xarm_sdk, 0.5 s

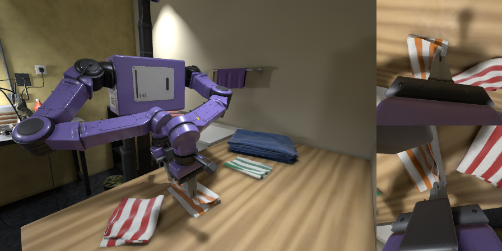R 377 -62 893, 12 16 -98, -7 -98 -16, 3. L 497 -62 890, -5 18 -98, 0 -98 -18, 3. Base. Camera 865 -340 1230, -78 57 -26, 58 81 1
right.set_servo_cartesian([377.3, -61.5, 892.9, -170.5, -5.9, -5.1])
right.set_gripper_position(25)
left.set_servo_cartesian([496.8, -61.8, 890.4, -169.8, 2.6, 0.4])
left.set_gripper_position(26)
base.move(0.0, 0.0, 0.0)

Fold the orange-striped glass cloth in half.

right.set_servo_cartesian([375.0, -15.4, 936.7, -174.9, -6.2, -0.6])
right.set_gripper_position(33)
left.set_servo_cartesian([498.0, -15.2, 935.0, -174.4, 2.9, 0.6])
left.set_gripper_position(37)
